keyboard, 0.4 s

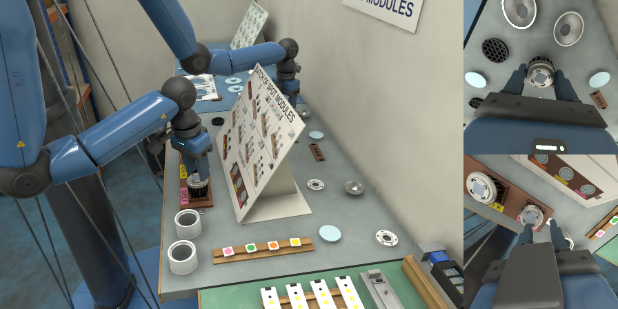R -106 499 675, 7 99 11, 76 1 -65, 38. L 173 554 1118, 0 100 0, 69 0 -73, 57. Base. Camera 605, -2 56 83, 100 4 0

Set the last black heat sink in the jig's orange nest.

R> d33 f12 s79 k2 e15 j3 x4 L> a2 r15 x6
